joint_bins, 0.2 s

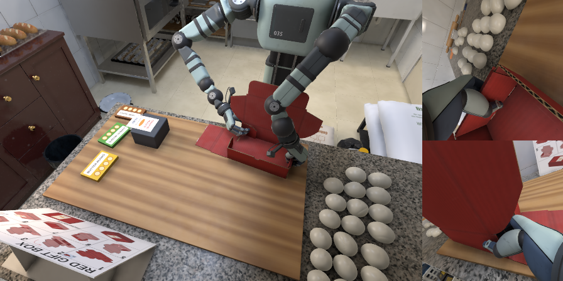R joints 42 55 86 108 -12 -2 -45, 404 -50 809, -13 94 -32, 98 9 -15, 2, tips 13 32 103, 17 46 103, 4 48 104, -11 47 102. L joints 99 -10 26 66 61 -34 65, 491 149 785, -21 -18 -96, -1 -98 18, 3, tips 13 -31 104, 17 -47 105, 4 -47 104, -11 -47 102. Torso joints 735. Base. Camera 1095 100 1514, -60 -28 -75, -40 92 -2

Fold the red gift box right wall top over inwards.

128 128 128 128 128 128 128 0 128 128 128 128 128 128 128 128 128 128 128 128 128 128 128 128 128 128 128 0 127 128 128 128 128 128 128 128 128 128 129 128 128 127 130 128
